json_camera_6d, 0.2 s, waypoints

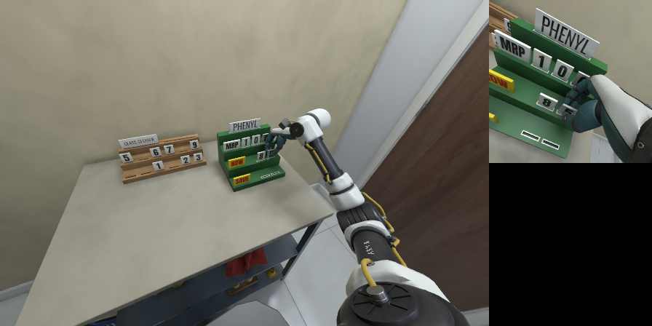R 111 -49 697, -30 76 58, -40 -65 65, 13, tips 15 33 124, 24 61 125, 6 60 125, -10 40 61, -21 39 55. Base. Head -28 35. Camera 513, 5 -76 -65
{"arm": {"position": [0.111, -0.049, 0.697], "rotation": [-0.869, 0.038, -0.493, -0.397, -0.649, 0.649], "gripper": 0.013, "thumb": [0.015, 0.033, 0.124], "index": [0.024, 0.061, 0.125], "middle": [0.006, 0.060, 0.125], "ring": [-0.010, 0.040, 0.061], "little": [-0.021, 0.039, 0.055]}, "base": [0.000, 0.000, 0.000], "head": [-0.492, 0.615]}

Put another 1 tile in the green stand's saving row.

{"arm": {"position": [0.112, -0.063, 0.682], "rotation": [-0.869, 0.038, -0.493, -0.397, -0.649, 0.649], "gripper": 0.017, "thumb": [0.015, 0.031, 0.124], "index": [0.024, 0.063, 0.125], "middle": [0.006, 0.064, 0.125], "ring": [-0.010, 0.041, 0.064], "little": [-0.022, 0.040, 0.058]}, "base": [0.000, 0.000, 0.000], "head": [-0.492, 0.615]}
